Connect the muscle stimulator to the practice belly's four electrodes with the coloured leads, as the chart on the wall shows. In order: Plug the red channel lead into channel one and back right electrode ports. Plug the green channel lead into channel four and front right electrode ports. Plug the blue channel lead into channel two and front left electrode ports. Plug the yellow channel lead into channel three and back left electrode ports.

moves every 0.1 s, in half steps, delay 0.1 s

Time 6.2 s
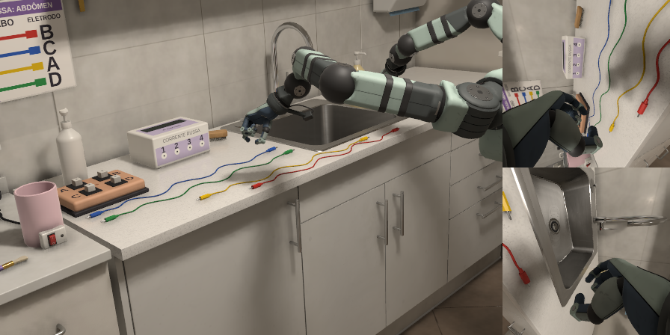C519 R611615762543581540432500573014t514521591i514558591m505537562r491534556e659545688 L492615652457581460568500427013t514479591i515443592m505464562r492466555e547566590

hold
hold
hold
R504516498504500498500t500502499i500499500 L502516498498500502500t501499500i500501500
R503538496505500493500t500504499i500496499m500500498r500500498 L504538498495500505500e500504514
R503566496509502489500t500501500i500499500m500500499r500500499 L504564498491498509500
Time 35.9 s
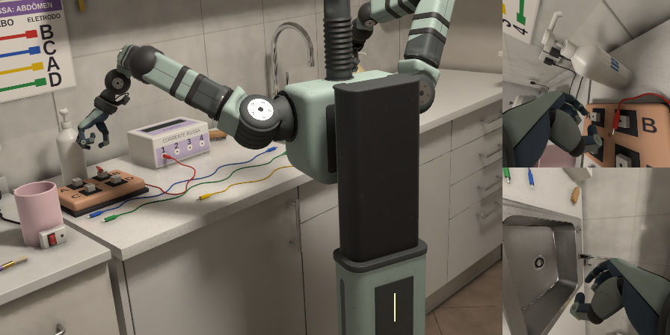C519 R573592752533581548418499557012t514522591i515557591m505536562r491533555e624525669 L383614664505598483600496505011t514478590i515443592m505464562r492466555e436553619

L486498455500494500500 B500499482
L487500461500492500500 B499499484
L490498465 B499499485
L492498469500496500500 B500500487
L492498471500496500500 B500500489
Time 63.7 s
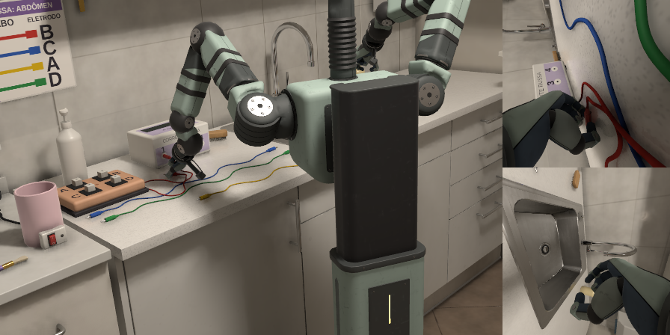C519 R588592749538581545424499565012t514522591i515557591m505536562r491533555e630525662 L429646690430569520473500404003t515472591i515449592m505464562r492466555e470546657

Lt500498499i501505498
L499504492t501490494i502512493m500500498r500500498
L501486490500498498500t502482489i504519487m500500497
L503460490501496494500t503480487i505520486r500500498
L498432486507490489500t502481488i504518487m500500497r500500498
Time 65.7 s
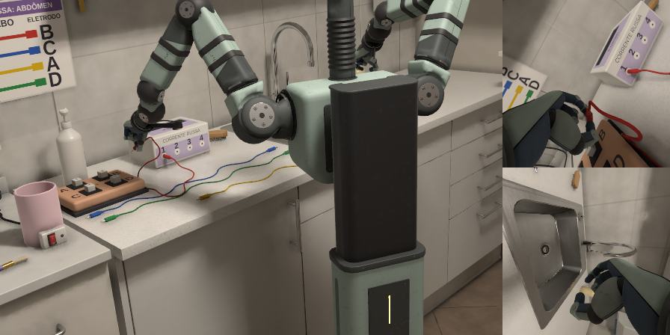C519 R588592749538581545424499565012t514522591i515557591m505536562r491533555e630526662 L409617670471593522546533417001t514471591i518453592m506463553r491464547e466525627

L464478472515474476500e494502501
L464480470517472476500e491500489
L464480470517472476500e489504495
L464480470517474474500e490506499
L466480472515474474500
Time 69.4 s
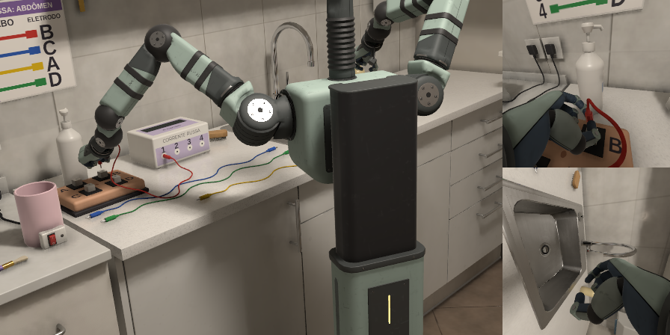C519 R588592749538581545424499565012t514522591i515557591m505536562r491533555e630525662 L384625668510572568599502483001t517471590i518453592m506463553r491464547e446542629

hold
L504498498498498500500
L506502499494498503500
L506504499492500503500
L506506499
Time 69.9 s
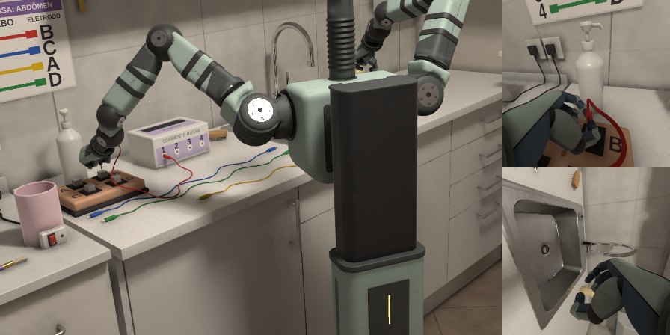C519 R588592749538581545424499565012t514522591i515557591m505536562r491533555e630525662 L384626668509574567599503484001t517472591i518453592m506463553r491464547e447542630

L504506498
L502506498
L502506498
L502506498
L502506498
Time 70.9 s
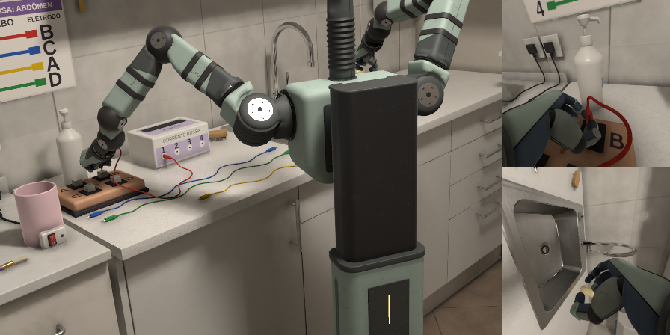C519 R588592749538581545424499565012t514522591i515557591m505536562r491533555e630525662 L384628668509575566599503484001t518471591i515453592m506463553r491464547e446543631

Lt502479487i505519486
L504504498
L504506498
L504508498t501479486
hold
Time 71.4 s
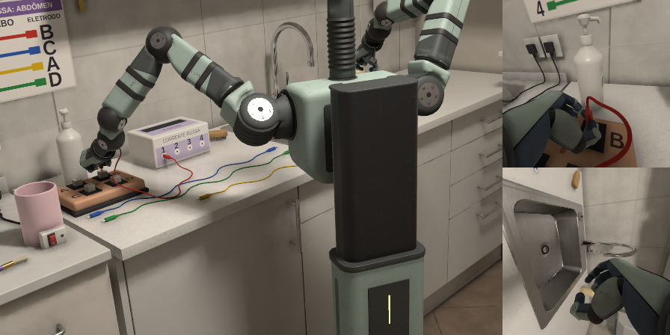C519 R588592749538581545424499565012t514522591i515557591m505536562r491533555e630525662 L384628668508575566599503484001t518471591i515452592m506463553r491464547e446543631

L502506500
hold
hold
hold
L504508498498500504500
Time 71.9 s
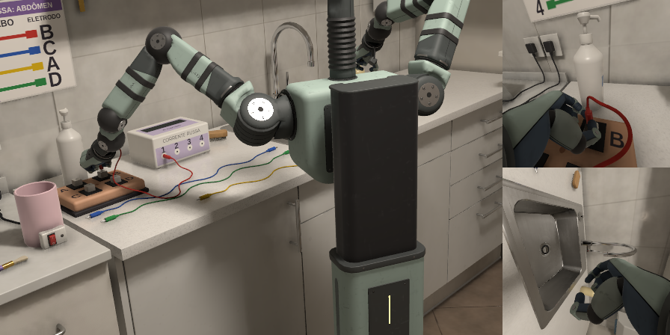C519 R588592749538581545424499565012t514522591i515557591m505536562r491533555e630525662 L384629668509575566599503484001t518471591i515452592m506463553r491464547e445544631

L506512497499498508500
L506516497501492508500
L506518497501486506500
L506520497500480502500
L506520497500482500500t499480487i505520485
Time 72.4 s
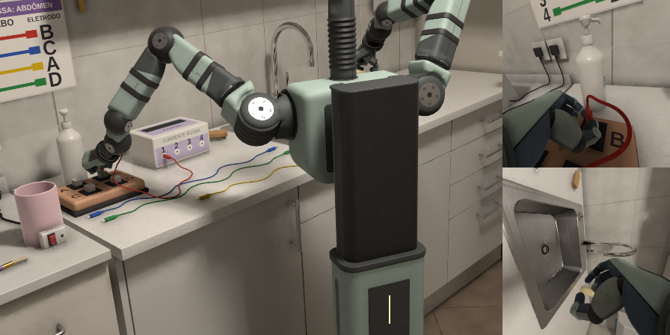C519 R588592749538581545424499565012t514522591i515557591m505536562r491533555e630525662 L384630668499575567599510490001t519471590i515452592m506463553r491464547e446544633

L504518498498502498500
L502514500498526498500
L500514500500536498500
L502514498500534498500
L504514498498508498500
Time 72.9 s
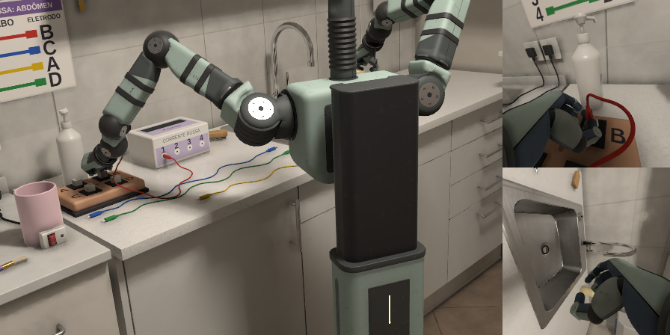C519 R588592749537581545424499565012t514522591i515557591m505536562r491533555e630526662 L384631668507575566597510479001t519471590i515452592m506463553r491464547e443546631

L506514499498484498500
L506510499498482498500
L504508500
L504506498500498498500
hold
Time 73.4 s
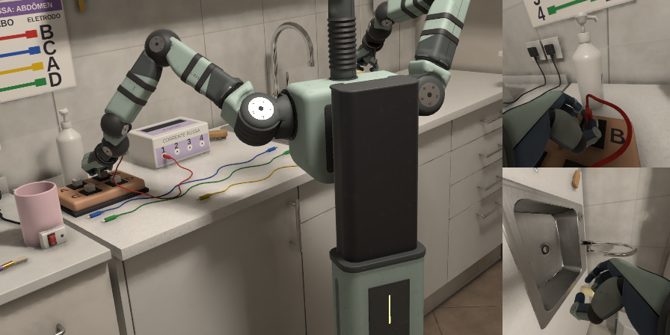C519 R588592749538581545424499565012t514522591i515557591m505536562r491533555e630526662 L384631668504575566598509484001t519471590i515452592m506463553r491464547e444546632

hold
hold
L504504498
L504500500
L504496500
L504492500
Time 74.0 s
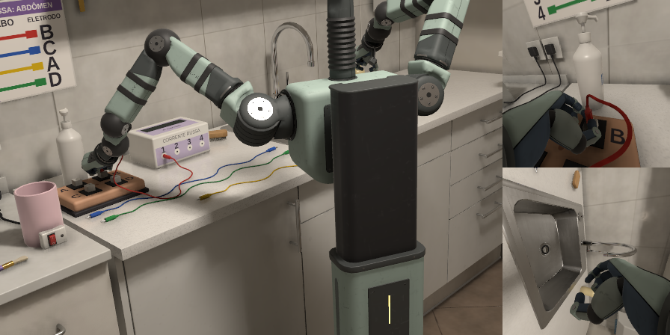C519 R588592749538581545424499565012t514522591i515557591m505536562r491533555e630526662 L384631668504575566598509484001t518471590i515452592m506463553r491464547e445545632

hold
hold
L504498498
L504502498
L504508498
L504512498t500482488i504519486m500499500
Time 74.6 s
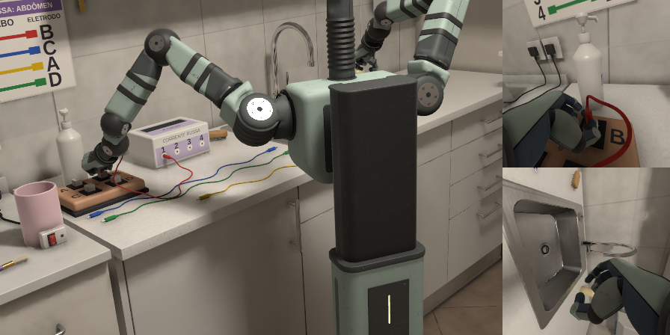C519 R588592749538581545424499565012t514522591i515557591m505536562r491533555e630525662 L384631668504575566598509484001t518471591i515452592m506463553r491464547e445545631

Lt501480486i505520484
hold
Lt500480487
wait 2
L504512498e492498481
L504512500e484492452
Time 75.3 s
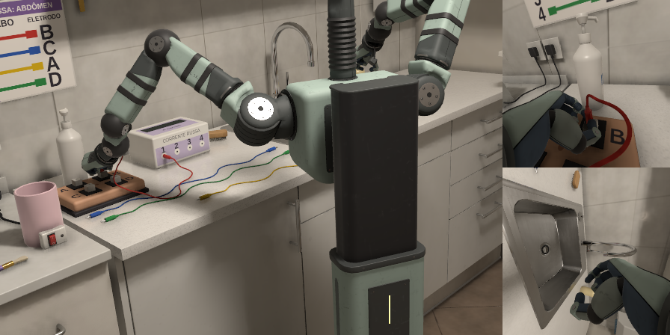C519 R588592749538581545424499565012t514522591i515557591m505536562r491533555e630526662 L384631668504575567598510484001t518471590i515452592m506462553r491464547e444545631

L506512499e478490432
L506514499e477496430
L506514501e477502428
L508514501e479508426
L508514503498502496500e479514428
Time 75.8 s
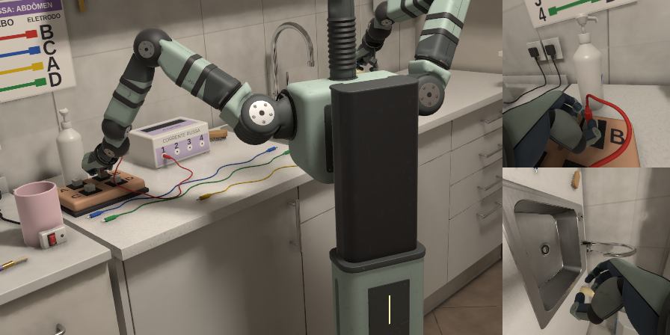C519 R588592749538581545424499565012t514522591i515557591m505536562r491533555e630525662 L384631668503575567598510485001t518471590i515452592m506462553r491464547e440543615

Le479520430
L508512503t500486493i503514492e483522442
L510510503t500497499i501504499e491512473
L510506503t500501500i500500501e498502500
Le499500508
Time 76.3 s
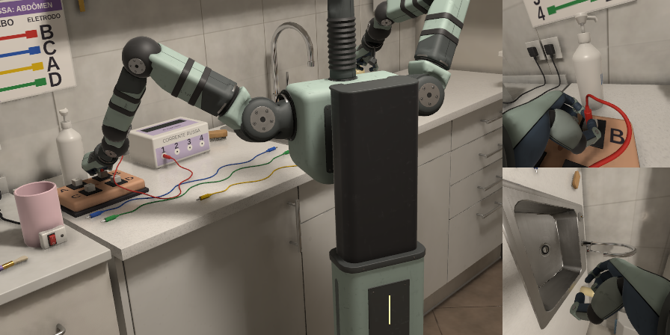C519 R588592749538581545424499565012t514522591i515557591m505536562r491533555e630526663 L384631667503575566598509485001t518470590i515451592m506462553r491464547e437545600

Lt500502500i500500499
Lt500502500i500499499
L505502493t500504500i500497499
R502502498500502500500 L501500476t498507501i499493500m500501504r500501503e503496508
R498506498500504500500 L496490454t498505501i499493500m500502506r500501504e512484517
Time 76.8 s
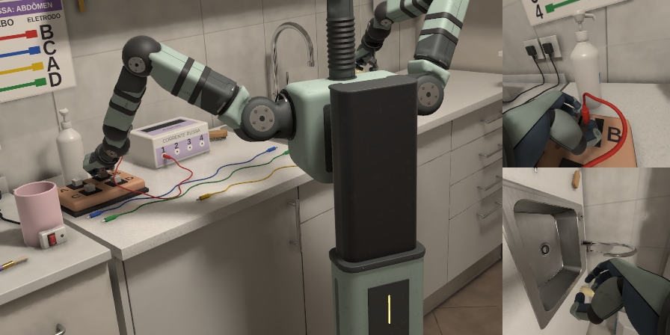C519 R588592749538581545424499565012t514522591i515557591m505536562r491533555e630525662 L384631668504575566598509484005t518473590i515448592m506462553r491464547e437545601

R496508498500506500500 L490468437498502502500t497503500i499493500m500502506r501501504e525468527
R496508498500506500500 L490442435495504507500i500498500m500500505r501501505e539456540
R494508499500508500500 L494420450489508509500i500501500m500500504e552450560
R494510501500508500500 L505418489485512512500t499500500r500501504e556454566
R492514503500510500500 L518446548484514514500i500502500e549470571
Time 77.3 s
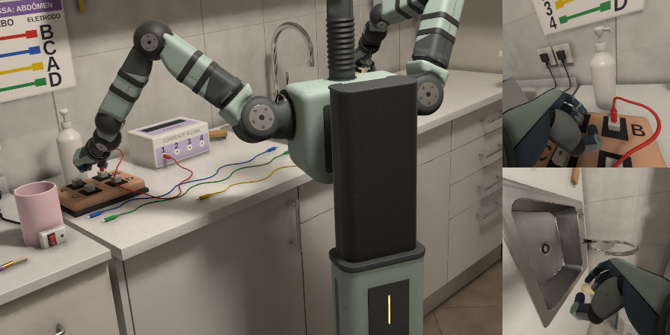C519 R586594749540581543427500569012t514522591i515557591m505536562r491533555e626525664 L382622654503578562597511481013t515478590i514441592m506464561r492466553e445536610

R490516501500512500500 L527478591482514514500e544484579
R488516501500514500500 L531496609481514512500e543496585
R486516500500514500500 L533496609482516514500
R488516497500514500500 L540494598480518517500
R490516497500514500500 L546494583476520519500
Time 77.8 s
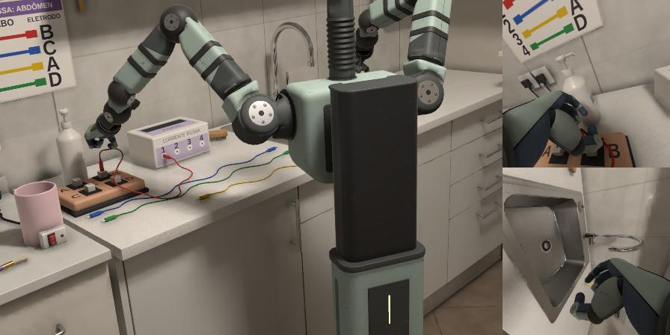C519 R583598750545581538435500576012t514522591i515557591m505536562r491533555e618523667 L389615676501587549592518466012t514478590i514443592m506464562r492466555e458531630

R490516499500514500500 L548494561474520521500
R488516501500514500500 L548496545474522521500
R486516500500514500500 L546496531474522521500
R486516500500512500500 L545496519472522522500
R486516500500512500500 L546496511472520522500
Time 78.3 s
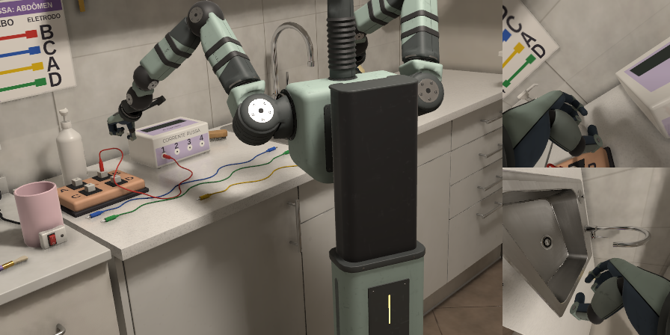C519 R580603750549581532446500584012t514522591i515557591m505536562r491533555e608523671 L400615691491595529580524445012t514478590i514443592m506464562r492466555e473531644

R488518499500514500500 L545496507474520519500
R488518499500514500500 L547498502474522519500
R488516499500514500500 L544498499474522519500
R488514499500514500500 L544498495472522522500
R488516499500512500500 L545498490472522522500e555500507
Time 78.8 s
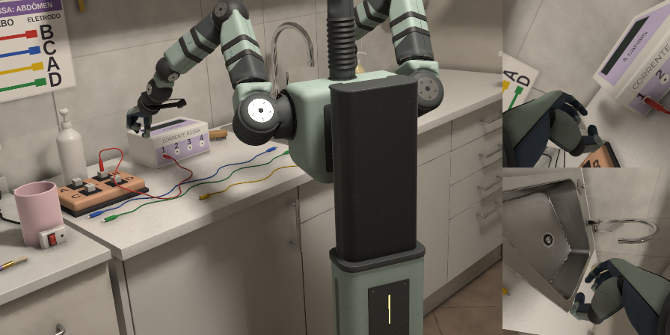C519 R576607750553581526456500590012t514522591i515557591m505536562r491533555e598525675 L411615693477597508563521426012t514478590i514443592m506464562r492466555e488531650

R488516499500512500500 L547498488474522519500e543490491
R490512497502510500500 L547498486474522519500e534484482
R492510497502510500500 L544498485474522519500e532482478
R492508499500508500500 L544498483474520519500e530484478
R494508499500506500500 L542498485474520519500e530488482
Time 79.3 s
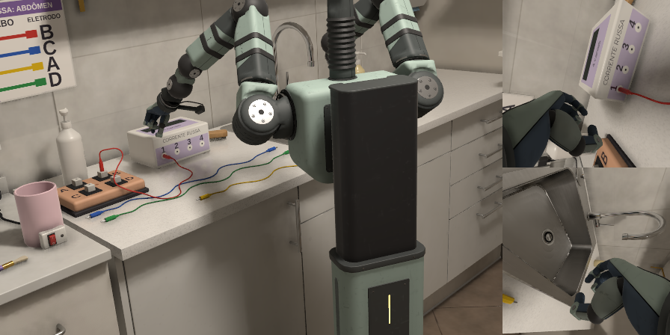C519 R573611750555581521466500594012t514522591i515557591m505536562r491533555e590528677 L422614689459591491544511411012t514478590i514443592m506464562r492466555e500529648

R496506498500504500500 L538500485476518519500e529492486
R498504500500504500500 L529500488482514514500e521496491
R498504498500504500500 L519498492489510507500e513498494
R498502498 L509498495494504503500e506500497
hold
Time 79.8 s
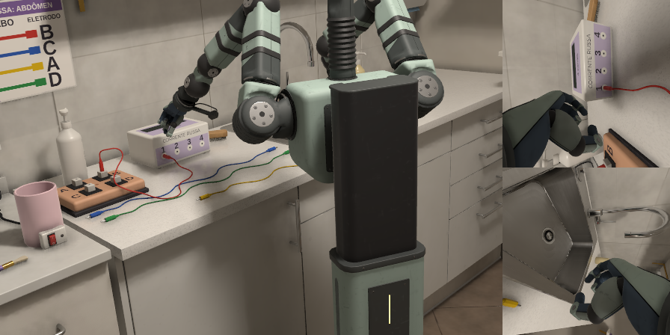C519 R572613750556581518470500595012t514522591i515557591m505536562r491533555e587530679 L430614686445582482530500405012t514478590i514443592m506464562r492466555e506526644

L502500498500500500500
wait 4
R502498498
R504498498
hold
hold
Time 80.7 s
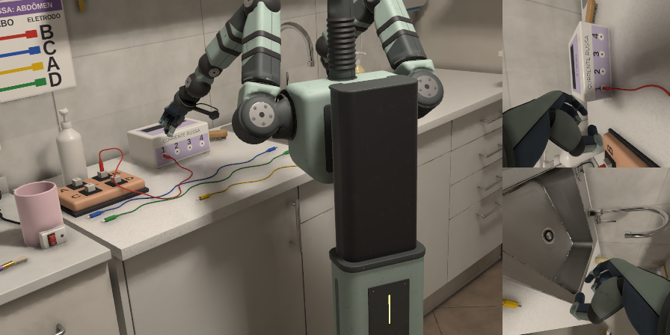C519 R572613750556581518470500595012t514522591i515557591m505536562r491533555e587530679 L430614686445581482530499405012t514478590i514443592m506464562r492466555e507526644

hold
hold
Le481492492
Le466484484
Le468486484
hold
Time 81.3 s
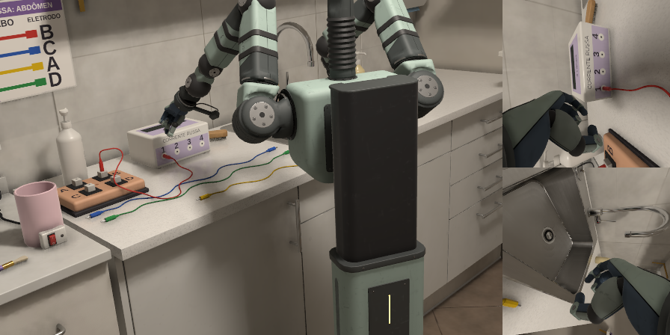C519 R572613750556581518470500595012t514522591i515557591m505536562r491533555e587530679 L430614686445581482530499405012t514478590i514443592m506464562r492466555e504524642

hold
hold
B499500501
B496500510
R500498496 B490499524
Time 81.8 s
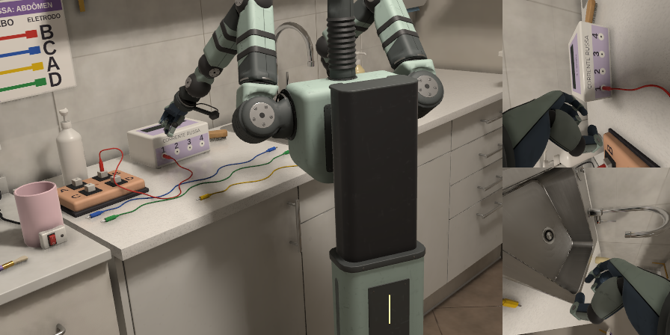C519 R572613750556581518470500595012t514522591i515557591m505536562r491533555e587530679 L430614686445581482530499405012t514478590i514443592m506464562r492466555e502523640

B483498541
B477497555
B473497565
B471497571
B470496574
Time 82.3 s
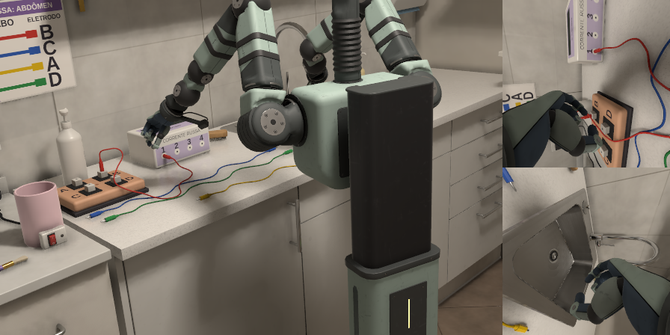C519 R550613741552581527454500589012t514522591i515557591m505536562r491533555e579529674 L422614653449581472547499412012t514478590i514443592m506464562r492466555e501523623

B471496572
B474497564
B478498554
B483498540
B490499524
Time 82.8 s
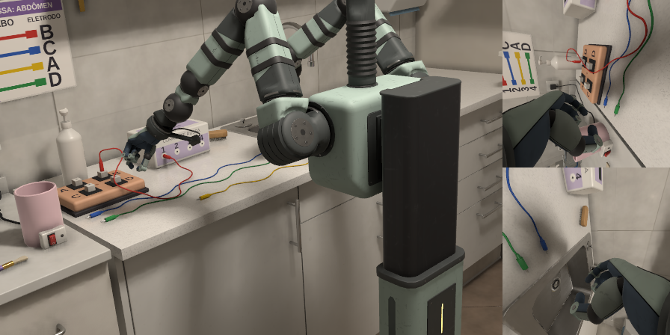C519 R524613724544581539434500576012t514522591i515557591m505536562r491533555e567530666 L420614608456581461566499425012t514478590i514443592m506464562r492466555e503523597

hold
hold
hold
hold
hold
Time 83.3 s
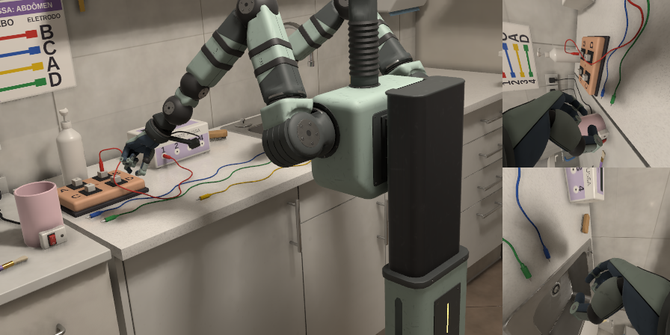C519 R521613722544581540432500574012t514522591i515557591m505536562r491533555e565530664 L420615604458581460568499426012t514478590i514443592m506464562r492466555e504524593

hold
hold
hold
R500514500502500498500 L490512503498500502500
R500528498503500496500 L479526509498502504500
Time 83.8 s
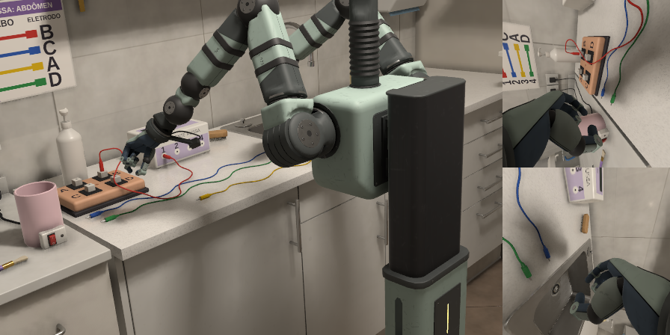C519 R521613722543581540432500574012t514522591i515557591m505536562r491533555e565530664 L420614604457581460568499426012t514478590i514443592m506464562r492466555e504523593

R498546496507500493500 L463544513497504504500
R496560497509500491500 L452556516495504507500
R495574495509500489500 L442566521493504509500
R496578497511500489500 L440568523493504509500
R498572496511500489500 L446564521495506509500
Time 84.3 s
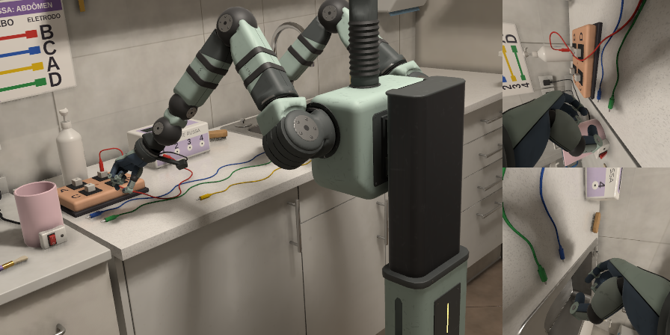C519 R520628722550574545433501574012t514522591i515557591m505536562r491533555e554537664 L408628609452577458565499424012t514478590i514443592m506464562r492466555e492533601

R500562496509498491500 L454558516495504509500
R502544496505498493500 L465542512497504506500
R502532496503500496500 L477528509497502504500
R502516498 L491512505498502504500
hold
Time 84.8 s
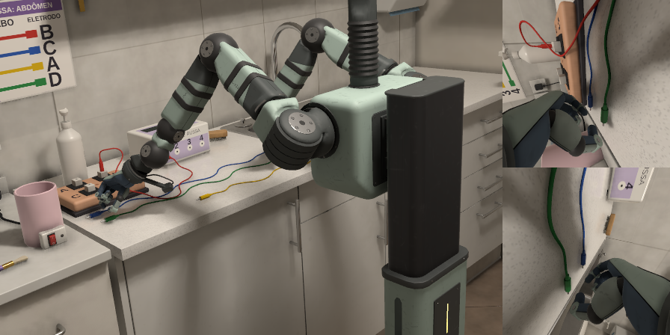C519 R519640721554568549432501573012t514522591i515557591m505536562r491533555e543550664 L398640613447573456563499422012t514478590i514443592m506464562r492466555e481547608

hold
hold
R504514502500500502500 L504512500498496502500
R506530501498498502500 L506528499498492502500
R506534501498498502500 L506534501498492502500
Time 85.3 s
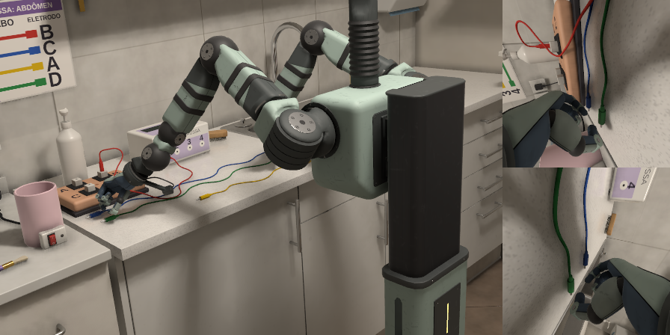C519 R520643721554568550432500573012t514522591i515557591m505536562r491533555e542551664 L398642613446572455564500423012t514478590i514443592m506464562r492466555e480549609

R504526500 L504524500
R502514498 L504512498
hold
hold
hold
